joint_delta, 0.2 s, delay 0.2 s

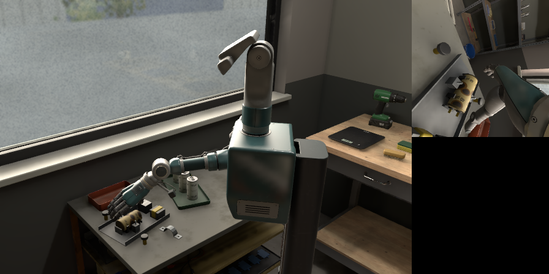R joints 6 52 -20 97 62 -38 -61, 538 -305 903, 47 -26 -85, 47 88 -1, 96, tips 15 -27 114, 21 120 115, 4 120 117, -12 119 114, -28 115 94. Torso joints 832. Base. Camera 31 973 1800, 14 -91 -39, -99 -16 1

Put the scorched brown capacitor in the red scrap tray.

R504474481452504531466500t500508506i500492506m500493504r500494504l500495504 B500500500
